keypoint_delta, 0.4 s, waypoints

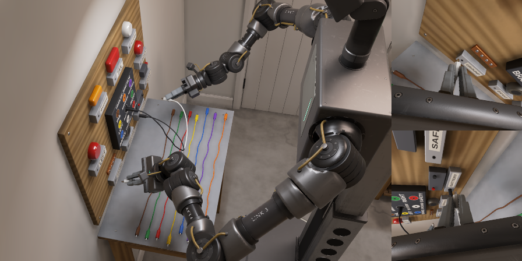R -91 1180 1123, -88 33 -34, 16 88 46, 11. L -199 1158 725, -78 60 15, -12 -38 92, 11. Base. Camera 2198, 1 78 63, 100 -1 0

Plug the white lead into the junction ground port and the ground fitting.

R504486456504451482496447462 L512496482511495534502495545 B500500500
